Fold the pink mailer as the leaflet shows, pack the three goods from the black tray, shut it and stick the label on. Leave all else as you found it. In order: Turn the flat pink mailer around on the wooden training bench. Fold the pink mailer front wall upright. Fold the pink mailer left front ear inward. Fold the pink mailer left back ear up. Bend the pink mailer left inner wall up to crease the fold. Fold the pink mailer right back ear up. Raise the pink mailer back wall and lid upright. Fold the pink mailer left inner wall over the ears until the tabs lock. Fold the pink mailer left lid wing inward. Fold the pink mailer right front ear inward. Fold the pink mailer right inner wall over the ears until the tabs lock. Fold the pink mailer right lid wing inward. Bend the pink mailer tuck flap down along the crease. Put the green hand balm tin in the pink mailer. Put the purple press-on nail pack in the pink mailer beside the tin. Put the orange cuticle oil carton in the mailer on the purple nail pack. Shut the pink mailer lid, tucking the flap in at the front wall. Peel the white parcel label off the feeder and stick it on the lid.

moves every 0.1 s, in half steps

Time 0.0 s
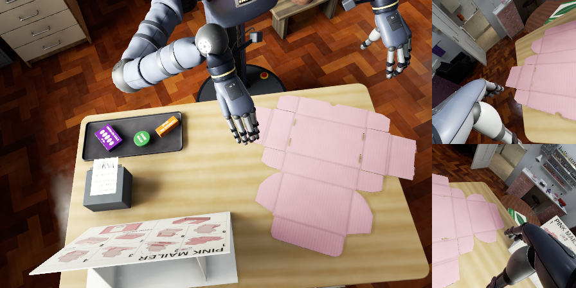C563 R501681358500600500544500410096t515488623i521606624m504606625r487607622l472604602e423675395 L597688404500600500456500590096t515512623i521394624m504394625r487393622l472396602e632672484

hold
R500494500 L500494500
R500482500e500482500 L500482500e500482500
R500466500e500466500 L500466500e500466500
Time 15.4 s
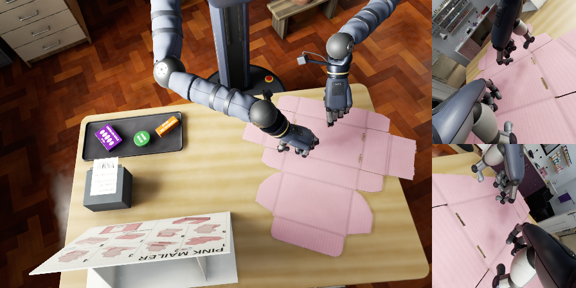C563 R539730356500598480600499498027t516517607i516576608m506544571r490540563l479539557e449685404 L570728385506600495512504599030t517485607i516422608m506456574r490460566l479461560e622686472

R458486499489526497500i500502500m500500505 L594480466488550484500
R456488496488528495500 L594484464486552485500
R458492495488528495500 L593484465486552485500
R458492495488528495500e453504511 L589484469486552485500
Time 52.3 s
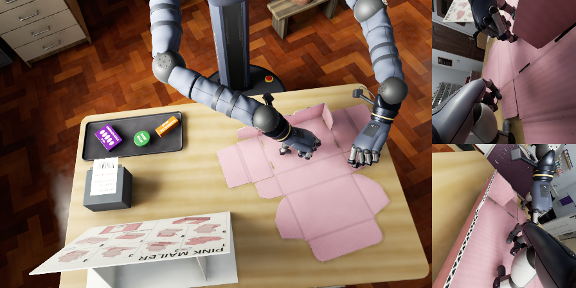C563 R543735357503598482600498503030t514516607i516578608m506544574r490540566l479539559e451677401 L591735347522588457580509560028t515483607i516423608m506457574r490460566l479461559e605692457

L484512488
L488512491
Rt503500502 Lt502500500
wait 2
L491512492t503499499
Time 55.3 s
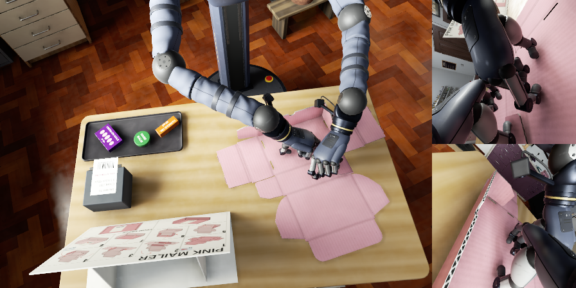C563 R543735356502598482600498504030t515516607i516578608m506544574r490540566l479539559e451677401 L560731337518587455579514559029t516484607i516423608m506457574r490460566l479461559e591692447

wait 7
Ri500500502
hold
hold
hold
hold
hold
Rt502502501
L506502494
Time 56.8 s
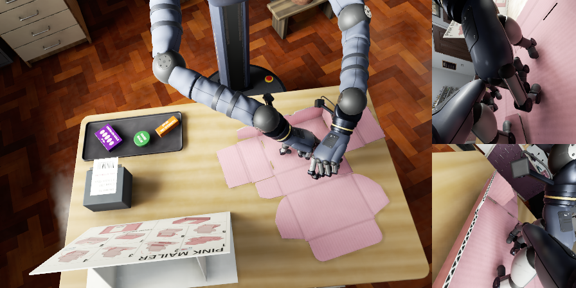C563 R543735356502598482600498504029t515516607i516578607m506544574r490540566l479539559e451677401 L560731337518587455579514559029t516483607i516423608m506457574r490460566l479461559e591692447

L528478500
L553452508e547480514
L568442514
Ri500499503 L569446520
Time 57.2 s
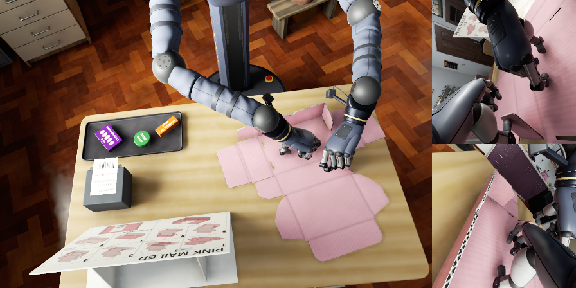C563 R543735356502598482600498504029t515517607i516578607m506544574r490540566l479539559e451677401 L569721340518587455579514559029t516483607i516423608m506457574r490460566l479461559e599689450

L558444529t501500500
L543444535t501500500
Ri500499503 L525468523t500501500
Lt499500500
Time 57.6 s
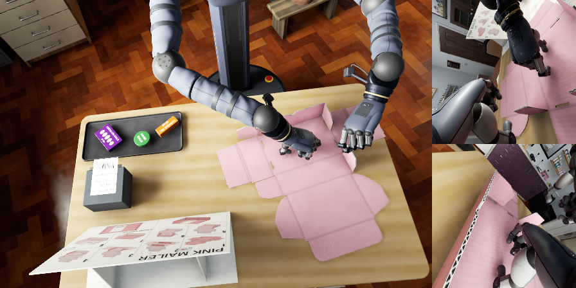C563 R543735356502598482600498504029t515517607i516578607m506544574r490540566l479539559e451677401 L578709348518587454579514559029t516484607i516423608m506457574r490460566l479461559e609686456

L502508492
Rt503502502
hold
hold
Rt503501502 L505508493
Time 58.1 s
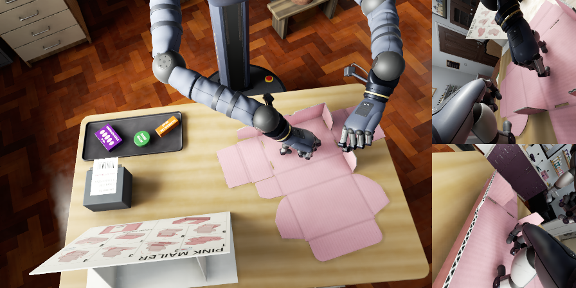C563 R543735356503598482600498504029t515517607i516577607m506544574r490540566l479539559e451677401 L578709348518587455579514559029t516484607i516423608m506457574r490460566l479461559e609686456

L505510493
hold
hold
Rt502501502
hold
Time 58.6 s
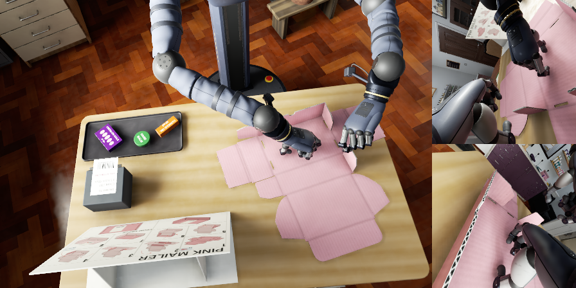C563 R543735356503598482600498504029t515517607i516577607m506544574r490540566l479539559e451677401 L578710348518587455579514559029t516484607i516423608m506457574r490460566l479461559e609686456

L518508511507502505500
L542512540519506512500
L560516563526508517500
L564516569528508521500
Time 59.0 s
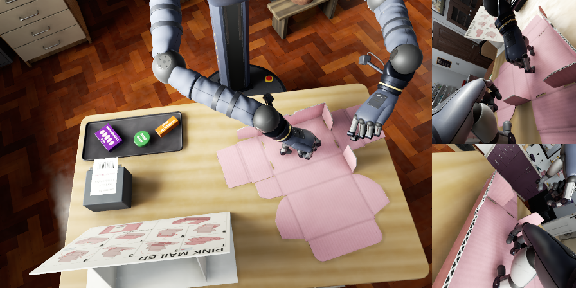C563 R543735356502598482600498504029t515517607i516577607m506544574r490540566l479539559e451677401 L587712359508594467581513558029t515484607i516423608m506457574r490460566l479461559e614686461

Ri500501503 L559520570528508521500
Rt502501502 L554528568529508518500
L547536570531506517500
L543542570531504514500
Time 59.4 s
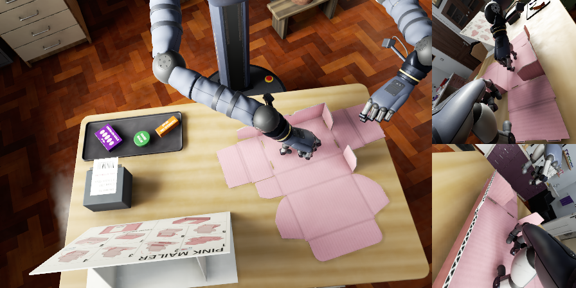C563 R543735356503598482600498504029t515517607i516577607m506544574r490540566l479539559e451677401 L597717377494599487582512556029t515484607i516423608m506457574r490460566l479461559e620686469

Ri500501502 L536558553524502509500
L523584524513502502500
L510590501506500499500
L500572493
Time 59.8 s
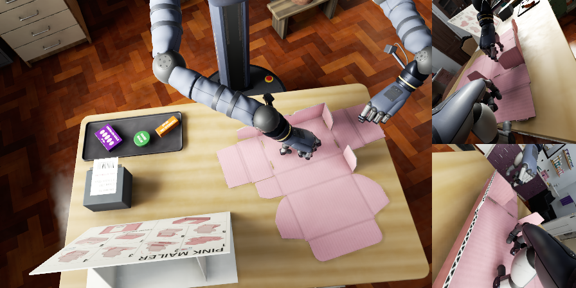C563 R543735356502598482600498503029t515517607i516577607m506544574r490540566l479539559e451677401 L600732383493600495582509557029t515484607i516423608m506457574r490460566l479461559e620690474

Rt502500502 L499546491
Ri500501503 L501524495
L499510494e504496500
L495508491t501500500
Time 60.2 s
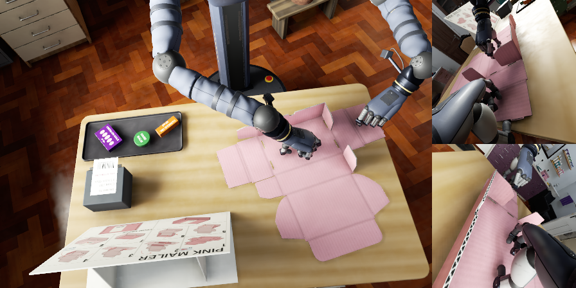C563 R543735356502598482600498503029t515517607i516577607m506544574r490540566l479539559e451677401 L600736383493600495582508557029t515483607i516423608m506457574r490460566l479461559e620691473

L490508490
L487508489
L490508490
Lt502499500
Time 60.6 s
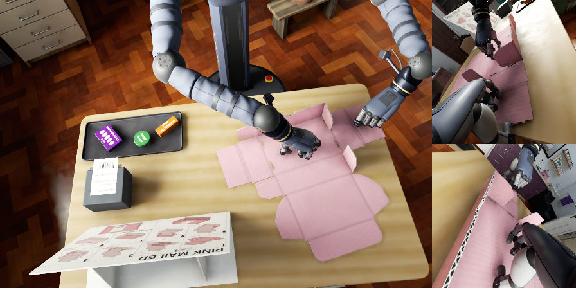C563 R543735356502598482600498503029t515517607i516577607m506544574r490540566l479539559e451677401 L599735382494600495582508557030t515485607i516423608m506457574r490460566l479461559e619691473

hold
Rt501500502
L493510492t503497499
Ri500502503
L491508492500500504500
L488504491498500508500t503497499
Rt501499502 L488498491494500513500
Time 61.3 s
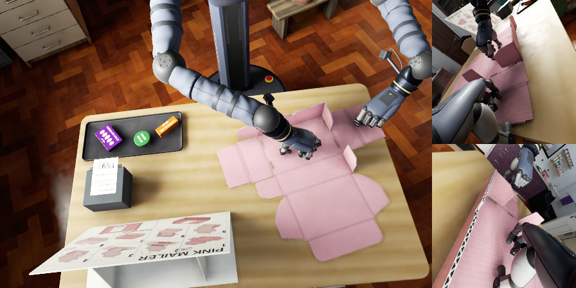C563 R543735356502598482600498503029t515517607i516577607m506544574r490540566l479539559e451677401 L599735382492599494582510557030t515485608i516423608m506457574r490460566l479461559e619691473

L491492492488500519500t503496498
L491488492485500525500
L491484492482500529500t503495497
Ri500503503 L491482492481500532500
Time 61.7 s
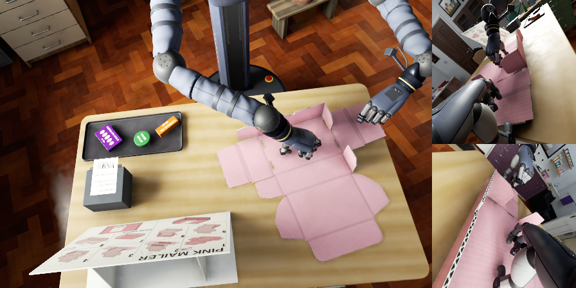C563 R543735356502598482600499503029t515516607i516577607m506544574r490540566l479539559e451677401 L599732382476596483579529554031t515486608i516423608m506457574r490460566l479461559e619694477

L491480492481500532500t503494497
Rt501500502 L488482491480500530500t503494497
L482478489484500523500t503495497
L473474486492500514500
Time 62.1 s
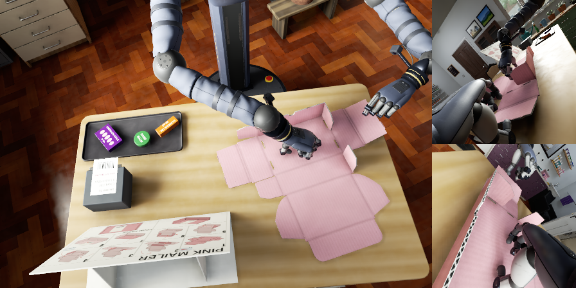C563 R543735356502598482600499503029t515516607i516577607m506544574r490540566l479539559e451677401 L598725382458586470571551549026t517481606i516423608m506457574r490460566l479461559e618698480

L467470482498500508500t502499499
Ri500504503 L464470482
L467472482t501503501
L467474482t500503501
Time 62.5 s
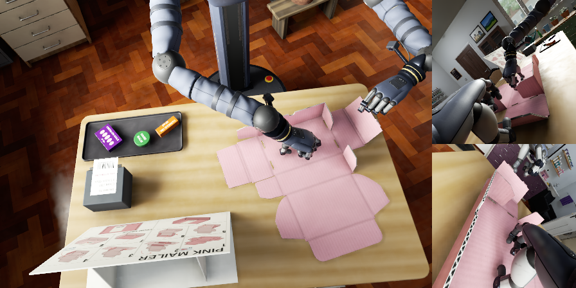C563 R543735356502598482600498503029t515517607i516578607m506544574r490540566l479539559e451677401 L591717380456584469569554548025t518479605i516423608m506457574r490460566l479461559e618698479

L464476482t500504501
R497548502t501499503i500503504 L461480481e501496495
L479482487505500493500t500503500
Rt501498503 L512484497516500479500t500502500
